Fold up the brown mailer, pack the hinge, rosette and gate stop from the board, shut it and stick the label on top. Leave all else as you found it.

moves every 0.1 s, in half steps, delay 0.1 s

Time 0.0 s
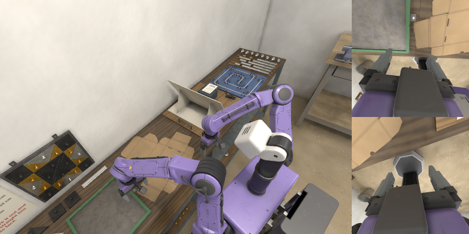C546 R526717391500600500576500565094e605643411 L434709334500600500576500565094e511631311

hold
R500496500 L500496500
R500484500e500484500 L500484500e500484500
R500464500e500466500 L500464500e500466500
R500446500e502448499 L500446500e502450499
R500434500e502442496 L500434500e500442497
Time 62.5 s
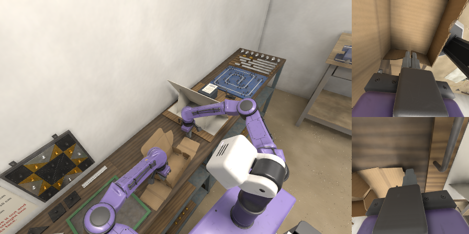C546 R499743435500600500556500583000e571658406 L461734360500600501583501445005e424655289

L492528496497500499505
L492530496497500499505
L492530496497500499504
L492530496497500499504
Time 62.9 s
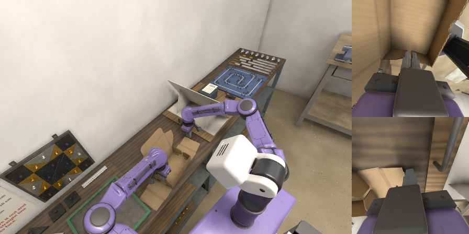C546 R499743435500600500556500583000e571658406 L461734360500600501583501445006e424655289

R494504502 L492528496497500499505
R491506504 L492528496497500499505
L492530496497500499504
L492530496497500499504
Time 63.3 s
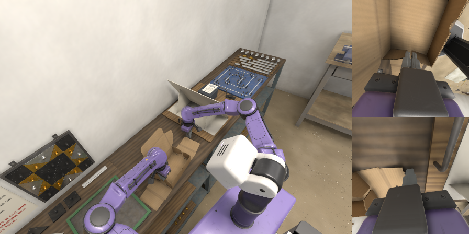C546 R499744436500600500556500583000e570658406 L461734360500600501583501445006e424655289

L492528496497500499505
L492528496498500501505
L492528496498500501505
R497502502 L492530496497500499504
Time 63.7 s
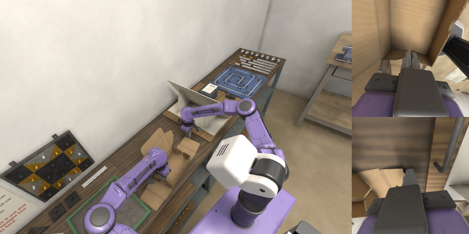C546 R499744436500600500556500583000e570658406 L461734360500600501583501445006e424654289

L492530496497500499504
L492528496497500499505
L492528496497500499505
L492530496497500499504
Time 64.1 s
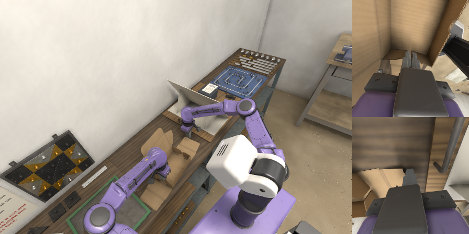C546 R499744436500600500556500583000e570658406 L461734360500600501583501445006e424654289

L492530496497500499504
L492528496497500499505
R496504501 L492528496497500499505
R496512501e499510503 L492528496497500499505
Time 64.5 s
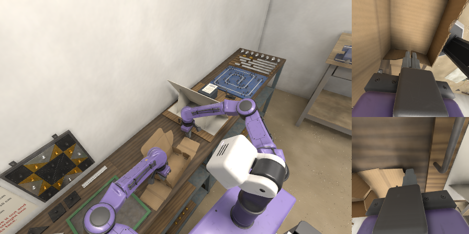C546 R499744436500600500556500583000e570658406 L461734360500600501583500445006e424655289

R493520497e495514503 L492530496497500499504
R491518494 L492530496498500501504
R488508489 L492528496498500501505
R487492487 L492528496498500501505
